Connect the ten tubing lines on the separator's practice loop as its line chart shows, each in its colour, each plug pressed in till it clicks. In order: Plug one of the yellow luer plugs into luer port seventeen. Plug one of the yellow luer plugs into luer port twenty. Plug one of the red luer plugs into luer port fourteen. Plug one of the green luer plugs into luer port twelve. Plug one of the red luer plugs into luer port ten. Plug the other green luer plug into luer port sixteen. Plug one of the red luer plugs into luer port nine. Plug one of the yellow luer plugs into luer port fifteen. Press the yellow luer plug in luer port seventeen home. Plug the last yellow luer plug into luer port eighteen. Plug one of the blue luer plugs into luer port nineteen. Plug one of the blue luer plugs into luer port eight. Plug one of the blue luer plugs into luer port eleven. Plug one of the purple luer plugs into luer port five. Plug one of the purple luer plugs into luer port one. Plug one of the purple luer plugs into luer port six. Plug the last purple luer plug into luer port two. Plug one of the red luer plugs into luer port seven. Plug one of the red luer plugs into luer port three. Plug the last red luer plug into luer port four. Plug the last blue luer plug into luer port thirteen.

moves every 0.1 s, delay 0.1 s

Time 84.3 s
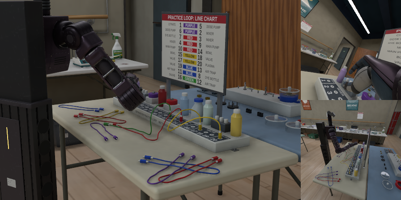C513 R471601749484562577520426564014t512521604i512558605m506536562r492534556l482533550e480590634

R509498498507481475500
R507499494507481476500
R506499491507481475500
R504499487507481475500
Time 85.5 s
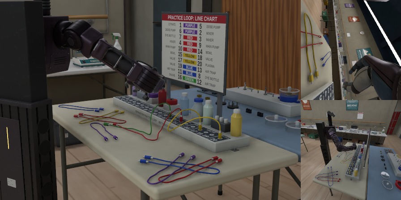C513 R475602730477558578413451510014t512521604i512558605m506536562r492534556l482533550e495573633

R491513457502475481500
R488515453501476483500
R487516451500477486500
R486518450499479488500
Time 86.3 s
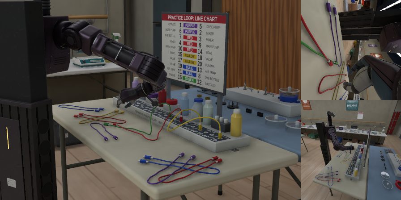C513 R467616693459569560413488453014t512521604i512558605m506536562r492534556l482533550e499561620

R489526480497489496500
R493518491
R497510497499498499500
R499504500
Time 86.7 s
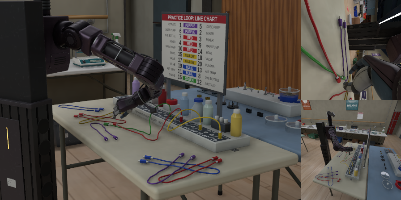C513 R463625685455573552419491442014t512521604i512558605m506536562r492534556l482533550e498563620

hold
hold
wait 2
R497502504499499500500e501501505
R494504507499497500500e501505510
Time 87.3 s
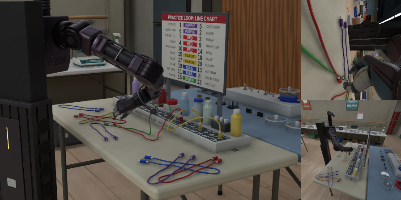C513 R463626685454573551419491442014t512521604i512558605m506536562r492534556l482533550e497564620

R492509510498495501500e500510517
R492512510497493501500e499511521
R494515507498493501500e499510521
R497516504498495500500e500506517
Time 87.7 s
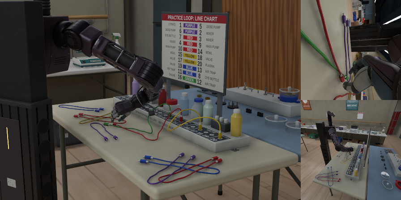C513 R461629688450574546424488436014t512521604i512558605m506536562r492534556l482533550e497567626

R499513501499498500500e501502511
R500508500e501500506
Re501499502
R499502500
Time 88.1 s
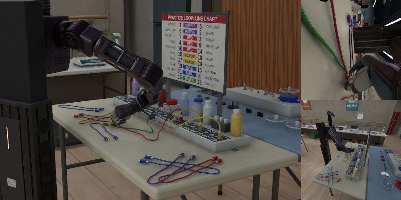C513 R461634689448574544426487434013t510522604i512558605m506536562r492534556l482533550e498568631

Rt504499501
hold
Rt505499501
Rt506499501
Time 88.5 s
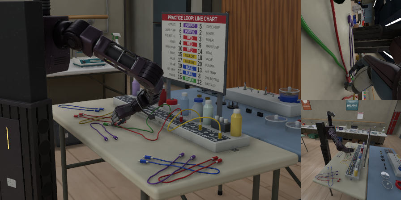C513 R461634689449574544426488434013t510522604i512558605m506536562r492534556l482533550e498568631

hold
Rt506499501
Rt507498501
hold
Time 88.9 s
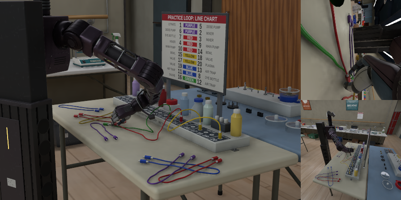C513 R461633689449574544426488434012t510522604i512558605m506536562r492534556l482533550e498568631

Rt503505500i500496500
hold
Rt502505500i500496500
Rt503505500i501495500
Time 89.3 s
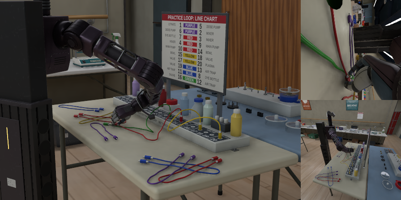C513 R461634689449574544426488434008t510525604i513555605m506536562r492534556l482533550e498568631

Rt503505500
Rt503505500i500495500
Rt503506500i500495500
Rt503500500i500494500
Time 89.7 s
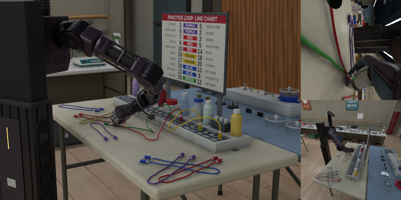C513 R461634689449574544426488434004t509528605i513551606m506536563r492534556l482533550e498568632

Ri501493500
Rt504504499i501494499
Rt504513497i502489496m500500499r500500499l501500499
Rt504521494i503482492m500500497r500500497l501500498
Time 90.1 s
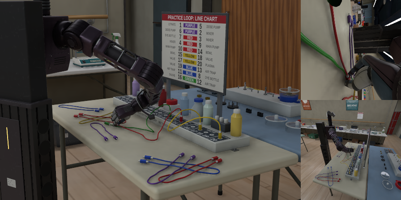C513 R460634689448574544426487434003t510527605i513548607m506536563r492534556l482533550e498568632

Rt505525491i505477489
Rm500500497l501500498
Rm500500497r500500498l501500498
Ri504476489r500500498
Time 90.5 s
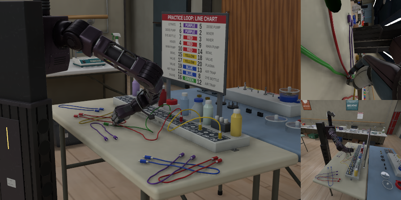C513 R460634689448574543426487434000t506532604i513548606m506536559r492534553l483533548e498568632

Rt508522491m500500497r500500498l500500498
hold
Rm500500497r500500498l500500498
R499500501
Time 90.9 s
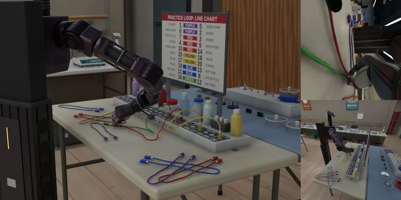C513 R460634689448574543426487434000t506532604i513548606m506537556r492533551l482533546e498568632

R499496501
R497489502m500501498r500501498l500501499e504491499
R492474504500504500500t508519493i504479491e508482494
R485462507500509501500t508513496i503485494l500501499e509477488
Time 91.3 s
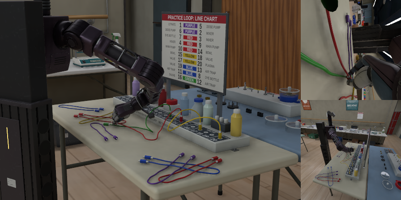C513 R460631689449574544426487434000t506532604i513548606m506537553r492534549l482533544e498567631

R478458509499518503500t507512497i502486495r500501499l500501499
R474461510498525505500t507514496i502484494
R474467511496529507500t506517494i502482493
R475470512496531508500t506520493i503481492r499501499
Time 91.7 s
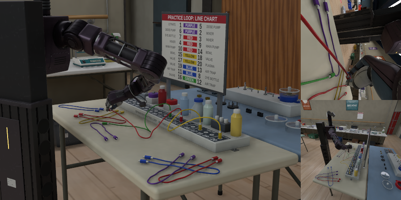C513 R452616693459573554412483456000t508530605i513548606m506538553r492535547l482535543e501558625

R479474511496531510500t506522491i503479490l500501500
R484479510496530511500t507523490i502478489
R489483509495530512500
R493486508495529513500t512521492i502479490
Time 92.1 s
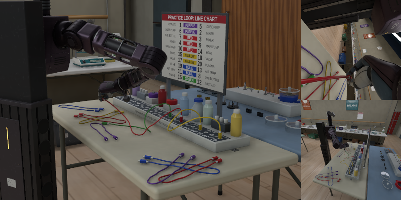C513 R445606697474573563405469496000t503533603i515546606m506538553r491536547l482535543e501553618

R496489507495527514500t515522492
R499491507496525514500
R501493507496524514500t515519493i503483492
R502495506496523514500t515522492i504481491
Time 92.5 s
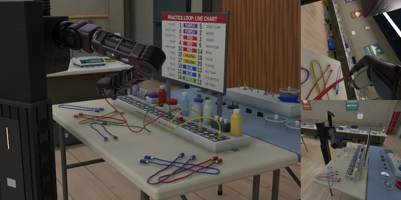C513 R445602700484573566417453532000t503531603i514546606m506538553r491536547l481535543e499551613

R504497505496522514500i503480490
R506498505497522515500t514523491
R509498505497523516500i503480491
R511499505496525518500
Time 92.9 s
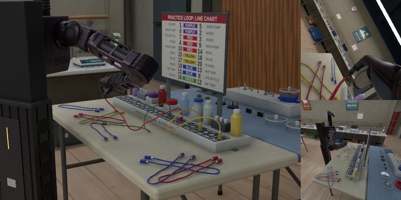C513 R447601702489574566441441556000t504531604i515545606m506538553r491536547l481535543e493558605

R514500505496526519500
R515501504497526520500
R518501504498525520500t515523491i503480490
R519502504498525520500
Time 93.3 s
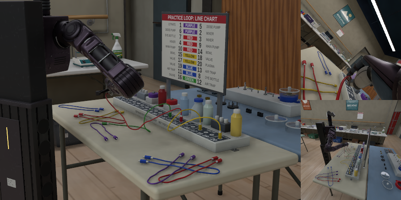C513 R453601703492575565481435573000t504531604i514546606m506538553r491536547l481535543e480569596

R521502504499525520500
R522503503499525521500
R525503502500525521500
R527504501500525520500t516524491
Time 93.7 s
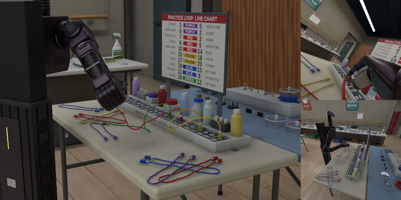C513 R462602704492574566525437574000t504531604i514546606m506538553r491536547l481535543e465579591

R529504501500525520500e467522507
R531505501500525520500e472522511
R535506501501526520500e475522516
R537506500502525519500e478522520
